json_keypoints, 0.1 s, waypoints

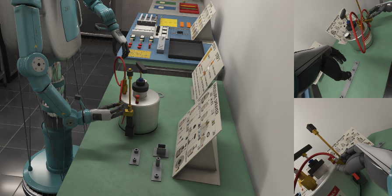R 402 -240 161, 58 81 0, 81 -58 10, 13, tips 22 35 124, 26 63 127, 7 62 126. L 333 157 258, 0 0 -100, -87 50 0, 39, tips 15 -20 124, 23 -74 126, 6 -74 125. Base. Camera 599 -1424 868, -5 88 -48, 99 10 6
{"right": {"points": [332.5, -337.2, 160.7, 389.1, -230.1, 159.5, 415.8, -249.3, 163.0], "thumb": [21.5, 34.8, 123.6], "index": [25.7, 63.4, 126.7], "middle": [6.9, 62.2, 125.9]}, "left": {"points": [333.0, 157.0, 377.6, 307.2, 171.8, 257.6, 358.5, 142.2, 257.5], "thumb": [15.4, -20.0, 124.4], "index": [23.3, -74.0, 125.5], "middle": [6.4, -74.3, 125.3]}, "base": [0.0, 0.0, 0.000]}

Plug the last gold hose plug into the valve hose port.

{"right": {"points": [332.1, -336.8, 162.5, 387.8, -229.1, 160.8, 416.2, -249.5, 164.3], "thumb": [21.5, 33.9, 123.6], "index": [25.7, 65.4, 126.6], "middle": [6.9, 64.2, 125.8]}, "left": {"points": [332.8, 157.3, 377.9, 306.6, 172.4, 258.0, 358.8, 142.2, 257.9], "thumb": [15.3, -20.1, 124.4], "index": [23.3, -74.1, 125.5]}, "base": [0.8, -0.3, 0.000]}
